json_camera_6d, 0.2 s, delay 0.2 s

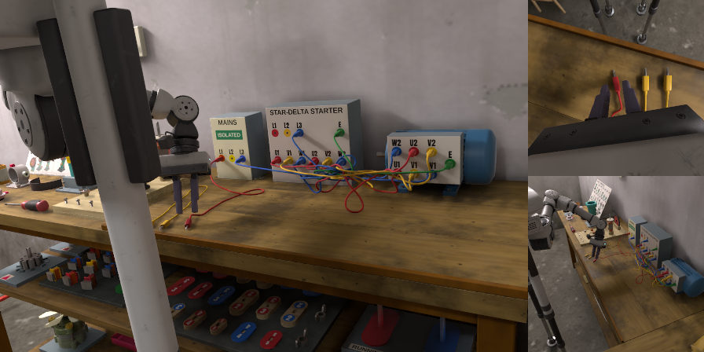R -172 71 972, 8 98 -19, -99 9 5, 23. Base. Camera 343, -11 -96 -26
{"arm": {"position": [-0.172, 0.071, 0.972], "rotation": [-0.070, -0.183, -0.981, -0.994, 0.094, 0.053], "gripper": 0.023}, "base": [0.000, 0.000, 0.000]}

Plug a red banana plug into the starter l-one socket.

{"arm": {"position": [-0.170, 0.091, 0.977], "rotation": [-0.062, -0.167, -0.984, -0.994, 0.099, 0.045], "gripper": 0.023}, "base": [0.000, 0.000, 0.000]}
